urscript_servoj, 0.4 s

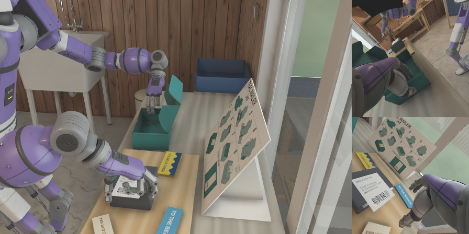R joints 47 44 -3 101 52 -80 -6, 533 -330 139, 1 0 -100, 95 30 1, 86, tips 15 -4 124, 23 98 126, 6 97 126, -10 40 66. L joints 55 46 -22 76 92 -91 -82, 474 283 61, 0 -10 -100, 0 100 -10, 22, tips 15 -32 124, 23 -69 125, 6 -69 125, -10 -42 58. Torso joints 448. Base. Camera 700 -872 646, -9 88 -47, 99 11 1
servoj([0.8129, 0.7655, -0.0577, 1.7651, 0.9120, -1.4024, -0.0965]) # right
rq_move(26) # right
set_thumb([0.015, -0.004, 0.124]) # right
set_index([0.023, 0.098, 0.126]) # right
set_middle([0.006, 0.097, 0.126]) # right
set_ring([-0.010, 0.040, 0.066]) # right
servoj([0.9638, 0.7967, -0.3840, 1.3324, 1.6112, -1.5864, -1.4366]) # left
rq_move(196) # left
set_thumb([0.015, -0.032, 0.124]) # left
set_index([0.023, -0.069, 0.125]) # left
set_middle([0.006, -0.069, 0.125]) # left
set_ring([-0.010, -0.042, 0.058]) # left
set_torso([0.448])
set_base([0.000, 0.000, 0.0000])

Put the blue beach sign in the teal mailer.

servoj([0.9948, 0.5507, -0.2294, 1.5494, 0.4372, -1.3565, 0.3154]) # right
rq_move(24) # right
set_middle([0.006, 0.098, 0.126]) # right
servoj([0.9711, 0.8833, -0.3163, 1.4361, 1.6623, -1.6219, -1.2954]) # left
rq_move(178) # left
set_thumb([0.015, -0.026, 0.124]) # left
set_index([0.024, -0.069, 0.125]) # left
set_middle([0.006, -0.070, 0.125]) # left
set_ring([-0.010, -0.040, 0.065]) # left
